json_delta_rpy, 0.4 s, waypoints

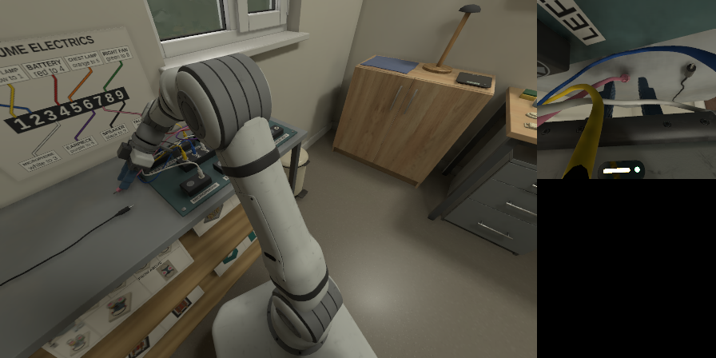R 536 336 831, -12 71 -69, -99 -16 0, 30. Base. Camera -3 116 1245, 63 -29 -71, -42 -91 0

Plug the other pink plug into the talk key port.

{"arm": {"position": {"x": -0.5, "y": 7.5, "z": -15.7}, "rotation": {"roll": 0.1, "pitch": -0.1, "yaw": -0.3}}, "base": {"forward": 0.7, "left": 0.0, "turn_left": 0.0}}
